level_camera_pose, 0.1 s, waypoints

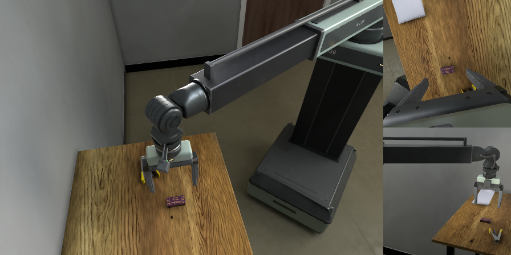R -72 667 446, 1 100 -4, -98 0 -18, 110. Camera 772, -2 71 71, 100 3 0
R482667361501600496402500482110

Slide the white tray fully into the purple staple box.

done
